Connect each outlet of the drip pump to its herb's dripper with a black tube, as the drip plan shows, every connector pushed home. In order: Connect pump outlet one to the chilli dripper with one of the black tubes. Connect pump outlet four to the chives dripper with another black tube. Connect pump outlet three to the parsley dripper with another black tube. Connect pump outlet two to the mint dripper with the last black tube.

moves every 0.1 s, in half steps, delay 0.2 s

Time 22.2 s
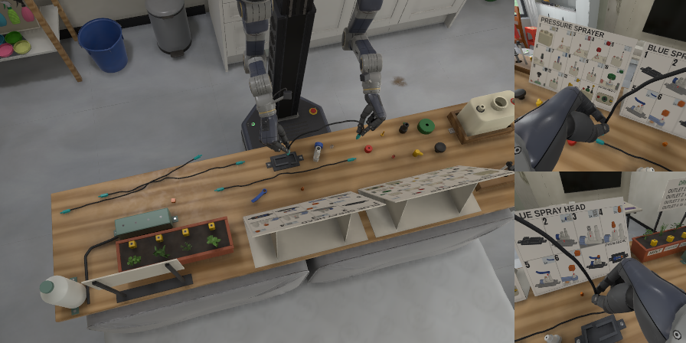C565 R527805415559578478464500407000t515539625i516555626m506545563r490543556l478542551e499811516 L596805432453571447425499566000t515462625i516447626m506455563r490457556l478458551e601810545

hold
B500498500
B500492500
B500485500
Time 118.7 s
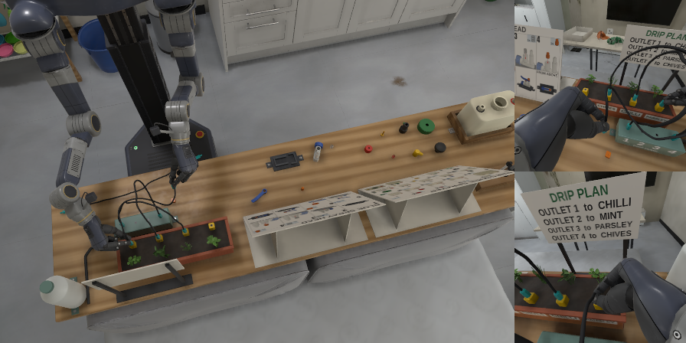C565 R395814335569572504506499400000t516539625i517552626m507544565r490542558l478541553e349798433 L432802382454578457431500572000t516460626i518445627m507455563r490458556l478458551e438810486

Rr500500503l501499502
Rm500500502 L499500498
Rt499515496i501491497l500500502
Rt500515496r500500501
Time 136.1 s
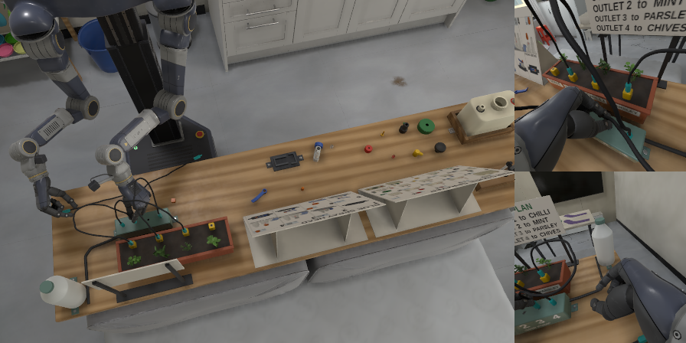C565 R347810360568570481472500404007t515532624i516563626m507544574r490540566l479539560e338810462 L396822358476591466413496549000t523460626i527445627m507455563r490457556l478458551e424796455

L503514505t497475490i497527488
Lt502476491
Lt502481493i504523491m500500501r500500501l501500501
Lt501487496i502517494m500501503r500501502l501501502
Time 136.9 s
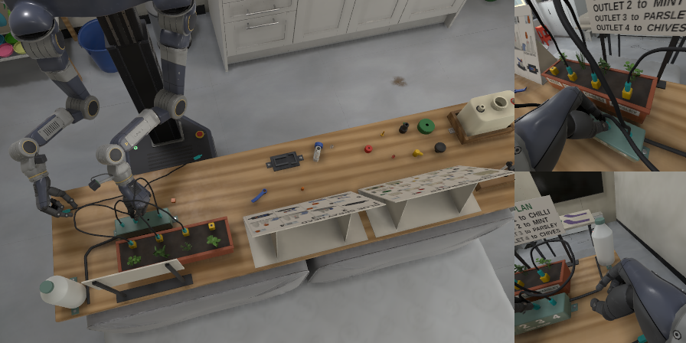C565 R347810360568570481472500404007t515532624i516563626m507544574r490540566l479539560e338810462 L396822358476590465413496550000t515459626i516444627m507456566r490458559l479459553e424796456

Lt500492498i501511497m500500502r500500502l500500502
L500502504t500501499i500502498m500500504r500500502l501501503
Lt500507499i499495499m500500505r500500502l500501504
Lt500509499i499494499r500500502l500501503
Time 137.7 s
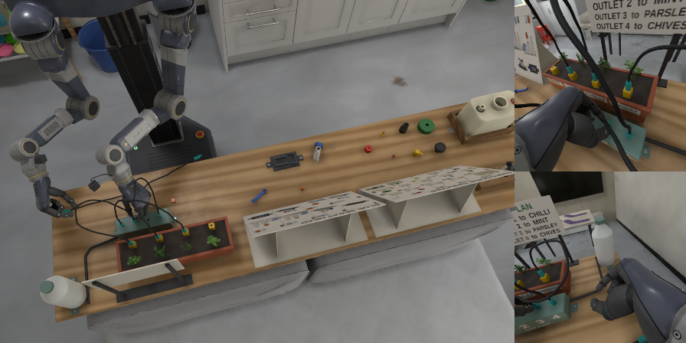C565 R347810360568570481472500404007t515532624i516563626m507544574r490540566l479539560e338810462 L396822359476591466413496549006t515468624i516438625m507456574r490459565l478461559e424796455

hold
hold
hold
hold
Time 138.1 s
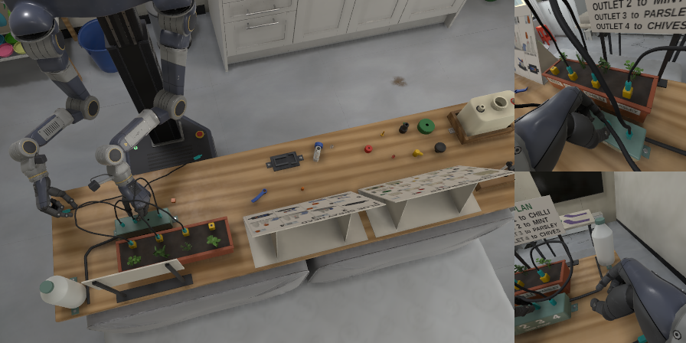C565 R347810360568570481472500404007t515532624i516563626m507544574r490540566l479539560e338810462 L396822359476591466413496550007t515469624i515438626m507456574r490460566l478461559e424796455

hold
hold
L502498504488500504500
L502500504478500510500
L502502504474500512500
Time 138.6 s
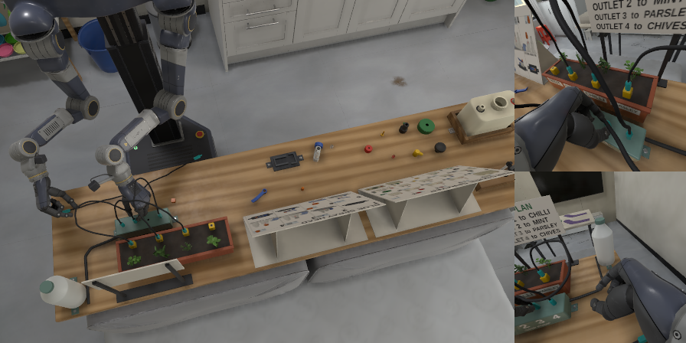C565 R347810360568570481472500404007t515532624i516563626m507544574r490540566l479539560e338810462 L396822359476591466413496550007t515468624i515438626m507456574r490460566l478461559e424796455

L499500503474500512500
L499500503476500511500
L501502502478500510500
L501502502485500506500
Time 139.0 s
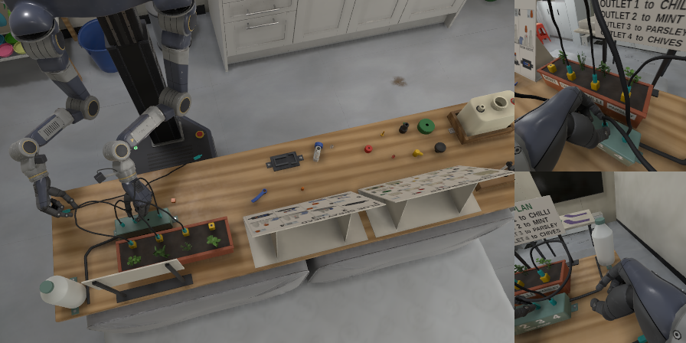C565 R347810360568570481472500404007t515532624i516563626m507544574r490540566l479539560e338810462 L396822358470582451413498550007t515468624i515438626m507456574r490460566l478461559e427801463

hold
hold
Lt500495500i501505500
Li501506500
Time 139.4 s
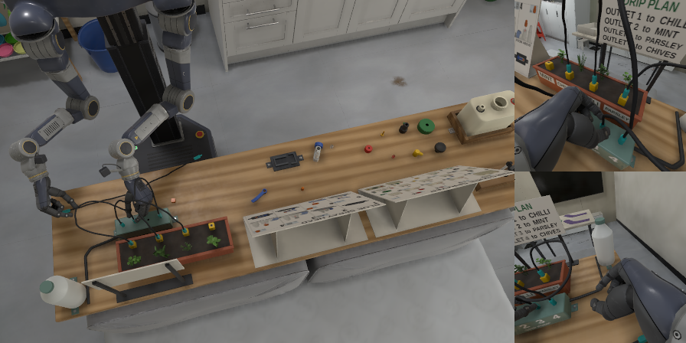C565 R347810360568570481472500404007t515532624i516563626m507544574r490540566l479539560e338810462 L395822358466574442414500550007t515468624i515438626m507456574r490460566l478461559e429803467

Lt500495500i501506500
Lt500495500i501506500
Lt500495500i501506500
Lt500495500i501507499
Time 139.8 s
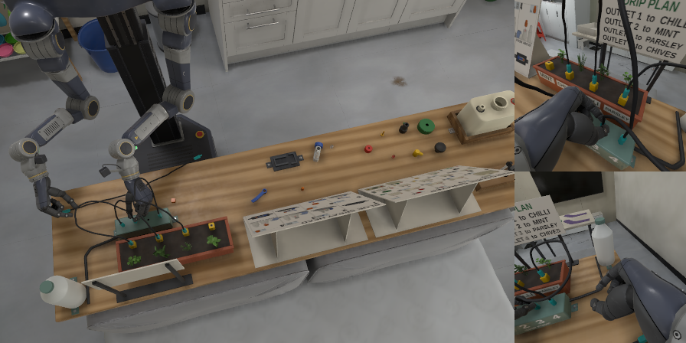C565 R347810360568570481472500404007t515532624i516563626m507544574r490540566l479539560e338810462 L395823358466574442414500550000t515463625i516443626m507456574r490460566l478461559e429803467

Lt500493500i501508498
Li500504499
Lt501479492i503521492m500500498r500500499l500500499
Lt504464481i507537480m500500497r500500497l501500497
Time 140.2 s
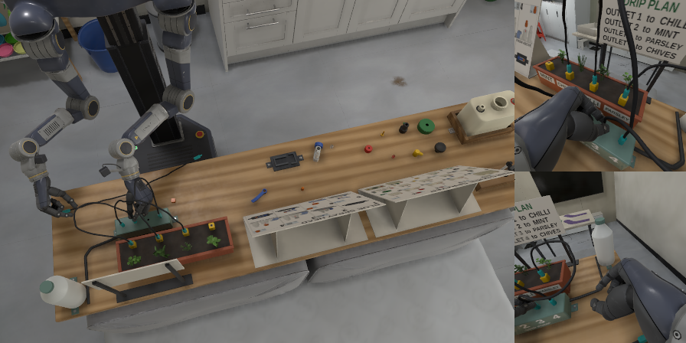C565 R347810360568570481472500404007t515532624i516563626m507544574r490540566l479539560e338810462 L396822358466574442414500550000t515462626i517446626m507456574r490460566l478461559e429803467

Lt507454470i511547467m500500497
L500502500m500500497r500500497
L499504498i510545468m500500497r500500497l501499498
L501510502m500500497l501499498
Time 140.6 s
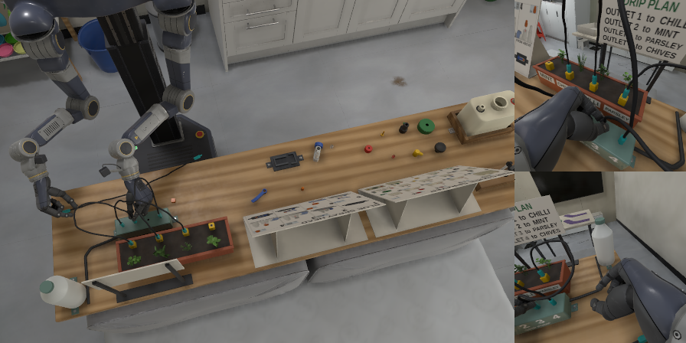C565 R347810360568570481472500404007t515532624i516563626m507544574r490540566l479539560e338810462 L395823358466574442413500550000t516459625i517449626m507456571r490460563l479461557e429803467

L503520505t506457472m500500497r500500497l500500498
L506528506m500500497l500500498
L507538508m500500497r500499497l500500498
L508544507m500500497l500499498
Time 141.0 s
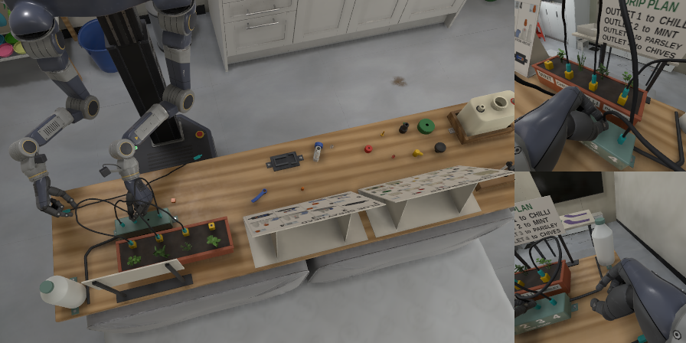C565 R347810360568570480472500404007t515532624i516563626m507544574r490540566l479539560e338810462 L395823358466573441414500550000t516458624i517448626m507456568r490460560l479460554e429804467

L508548507t505459474i510544470m500500497r500499498l500499498
L507548505t504463479i508540475m500499498r500499499
Lt503467482i507537478r500498499l500499499
Lt502469484i506535481m500500501l500499500
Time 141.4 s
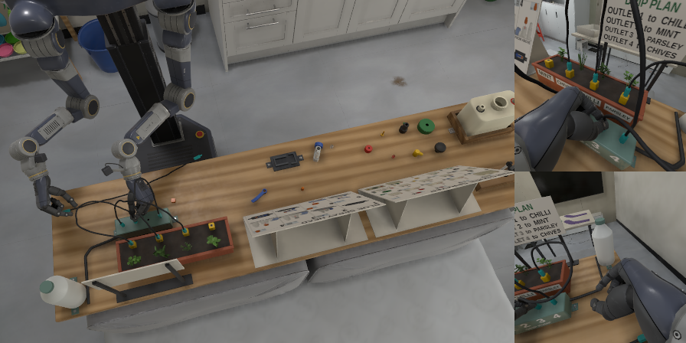C565 R347810361568570480472500404007t515532624i516563626m507544574r490540566l479539560e338810462 L396824358465572440414501551000t517457624i517447626m507456564r490459557l478459552e430804468

Lt503468483i507536480r499499501l500500501
Lt503467482i507537479
Lt503466481i507537478
Lt503465480i507538477
Lt503464479i507539476
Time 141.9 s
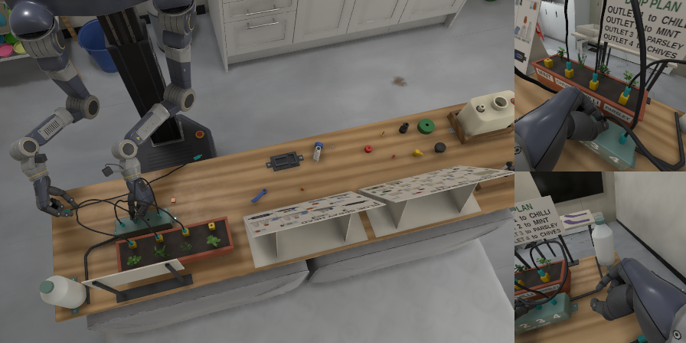C565 R347810361568570480472500404007t515532624i516563626m507544574r490540566l479539560e338810462 L396825358465572440414501551000t517458624i517448626m507456564r490457557l478459552e430804468

Lt504463479i508540475r500500499
Lt504462478i508540474l501500499
L504538507t504461477i508541473
L504534507t504460476i508542472m500500499
L503526505t504460475i509543471
R502500499 L502514504t504459474i509544470
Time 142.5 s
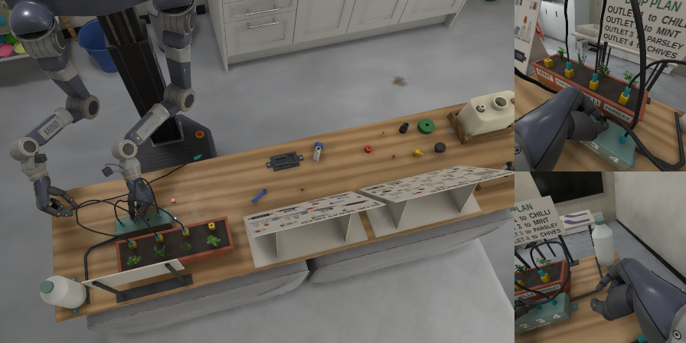C565 R347810361568570480472500404007t515532624i516563626m507544574r490540566l479539560e338810462 L396825358465572440414501551000t517458624i517447626m507456564r490458557l479459552e430804468

R500500500499500503500 L502506504t505458473i510544469
R499498503499498507500 L499500503i510545468m500499499r500499499l500499499
R499498507499496512500 L499498503t505460475i509542471m500499500l500499500
R496498509499494519500 Lt502477488i505526486m500501504r500501502l500500502
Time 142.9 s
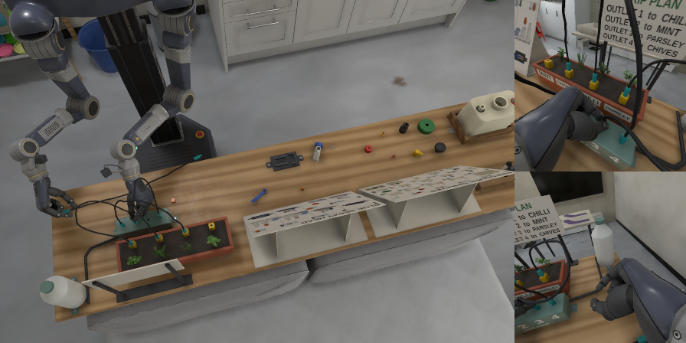C565 R346811360567571481472500404007t515532624i516563626m507544574r490540566l479539560e338810462 L396824358466574442414500550000t516458624i517447626m507456564r490458557l479459552e429804467

R492500511499492528500 L503500505t499497498i501505497m500500507r500501504l501503505
R491500514499492532500 L506496511t499511500i499491499m500501510r500502505l501502507
R491500514498490535500 L510488519t498512500i498490499
R492500515499490537500 L517476532t498512500i498490499r500500502l500500504
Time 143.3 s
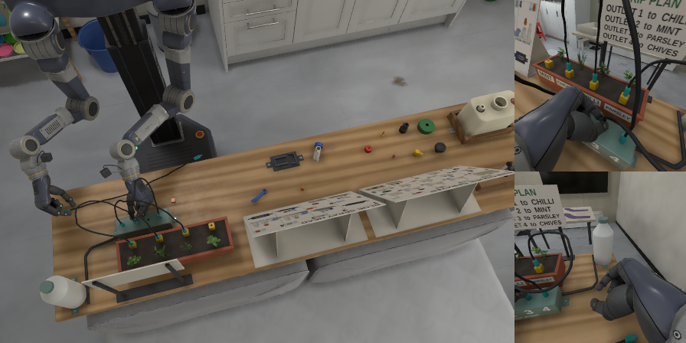C565 R345811362555582483478495403007t515532624i516563626m507544574r490540566l479539560e338810461 L396824358466574442414500550000t516459624i517446626m507456568r490458559l479460555e429804467

R491498516498490538500 L522460545501500497500t496508500i499496500r500500502
R492500518498490538500 L528460553502500492500t499501501i500500501r500500502
R491504514499490537500 L528466553506500486500t500498500r500500502
R492506511499490537500 L528474553511500478500r500500502
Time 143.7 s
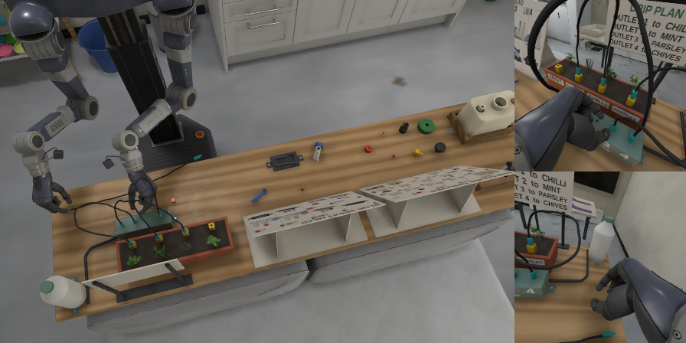C565 R341812365531594486488489401007t515532624i516563626m507544574r490540566l479539560e338810461 L400818365468575443413501550010t515471624i515437625m507456574r490459563l478461559e431806472

R492508511498490535500 L527482554515500474500
R495510512498490535500 L526490556517500468500
R495510512499490537500 L525492559516500466500r500501501
R495512512499490537500 L525494559517500468500
